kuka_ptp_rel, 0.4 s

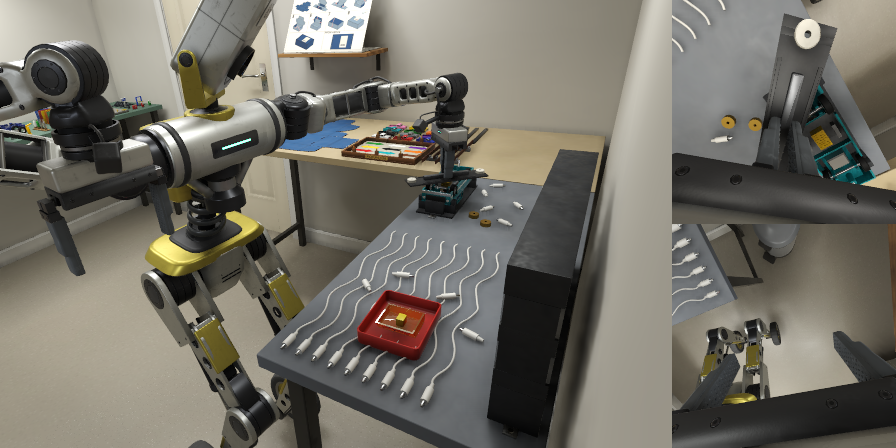R joints 3 114 24 119 -56 101 -143, 297 -337 258, 0 0 -100, 0 -100 0, 110. L joints 74 85 -63 105 -89 101 69, 368 442 117, 0 0 -100, -75 66 0, 11. Torso joints 342. Base. Camera 825 -531 510, -59 68 -45, 78 63 -7

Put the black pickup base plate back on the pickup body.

L: PTP_REL {A1 -0.61, A2 2.78, A3 0.41, A4 -1.87, A5 0.50, A6 -0.50, A7 8.14}
L: GRIP(5.5)
